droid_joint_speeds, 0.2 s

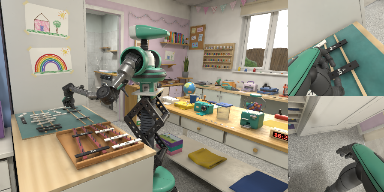R joints -15 8 0 139 0 -98 0, 316 -242 64, -24 -14 -96, 97 1 -24, 96, tips 15 -12 123, 21 106 124, 4 106 125, -13 107 122, -28 104 102. L joints 23 38 -17 87 66 -66 -21, 514 244 40, -11 -18 -98, -84 55 0, 16, tips 17 -25 106, 17 -69 108, 6 -44 74, -10 -40 66, -22 -39 60. Torso joints 321. Base. Camera -434 1375 442, 30 -93 -20, -95 -31 3

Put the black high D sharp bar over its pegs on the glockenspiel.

[0.00, 0.00, 0.00, 0.00, 0.00, 0.00, 0.00, 0.00, 0.000, 0.000, 0.000, 0.000, 0.000, 0.000, 0.000, 0.000, 0.000, 0.000, 0.000, 0.000, 0.000, 0.000, 0.000, 0.00, -0.02, -0.01, -0.01, -0.02, 0.02, 0.00, 0.83, 0.000, 0.000, 0.000, 0.000, 0.000, 0.000, 0.000, 0.000, 0.000, 0.000, 0.000, 0.000, 0.000, 0.000, 0.000, 0.000, 0.000, 0.000, 0.00]
